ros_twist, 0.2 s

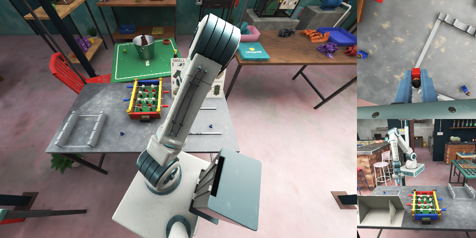R 123 -414 151, 0 0 -100, -62 -78 0, 13. Base. Head -67 56. Camera -49 84 812, 22 -51 -83, -92 -39 0

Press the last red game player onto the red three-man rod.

twist: {linear: {x: 0.264, y: -0.056, z: -0.005}, angular: {x: 0.00, y: 0.00, z: 0.74}}
gripper: {position: 0.006}
cmd_vel: {linear: {x: 0.000, y: 0.000}, angular: {z: 0.00}}
head: {pan: 0.00, tilt: 0.00}
